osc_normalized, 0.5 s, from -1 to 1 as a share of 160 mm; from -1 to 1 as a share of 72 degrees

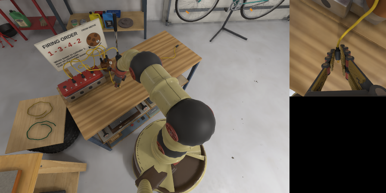R 635 -42 57, 28 17 -94, 54 -84 0, 15. Base. Camera 29 150 957, 37 -30 -88, -62 -79 0

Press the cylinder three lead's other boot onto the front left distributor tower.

[0.047, -0.014, 0.291, 0.160, -0.068, -0.036, 1.00, 0.000, 0.000, 0.000]
